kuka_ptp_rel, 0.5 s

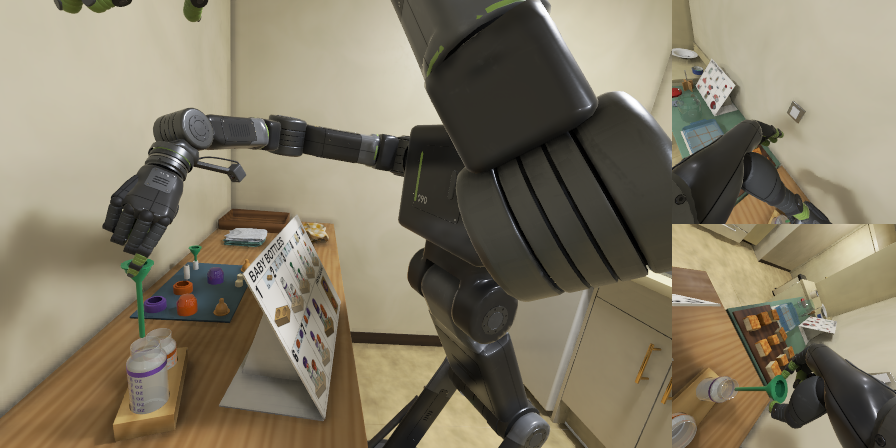R joints 95 15 -96 65 111 -47 -56, 598 39 1105, 38 2 -92, -5 100 1, 22, tips 15 21 125, 15 73 126, 6 43 71, -10 40 63, -21 39 57. L joints 87 35 -35 102 49 -103 107, 546 190 1405, 54 -61 -58, -69 -71 12, 96, tips 15 12 123, 21 -106 124, 4 -106 125, -13 -107 122, -28 -104 102. Torso joints 391. Base. Camera 474 530 1300, -33 -91 -26, -94 32 9

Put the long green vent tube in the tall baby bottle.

R: PTP_REL {A1 -4.98, A2 -0.37, A3 -1.29, A4 -0.95, A5 -1.52, A6 3.35, A7 -1.94}
R: GRIP(7.7)
L: PTP_REL {A1 -0.28, A2 0.10, A3 -0.01, A4 0.19, A5 -0.06, A6 0.14, A7 0.07}
SET_torso({t1 1.7})
